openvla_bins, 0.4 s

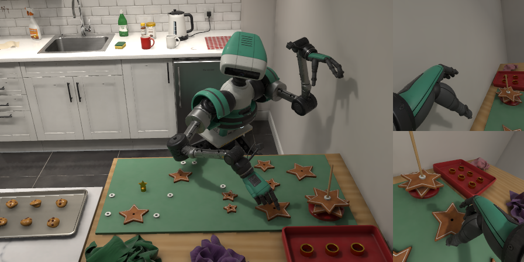R 278 260 1639, 41 69 60, 45 42 -79, 62, tips 15 -5 124, 15 99 125, 6 44 74, -10 40 66, -22 39 59. L 536 -215 1797, 11 98 -18, -62 21 75, 96, tips 15 12 123, 21 -106 124, 4 -106 125, -12 -107 122, -28 -104 102. Base. Camera 1093, -3 -87 -49

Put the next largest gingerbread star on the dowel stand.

126 130 130 128 126 127 164 128 128 128 128 128 128 128 128 128 128 128 128 128 128 128 128 128 128 128 128 128 255 128 128 128 128 128 128 128 128 128 128 128 128 128 128 128 128 128 128
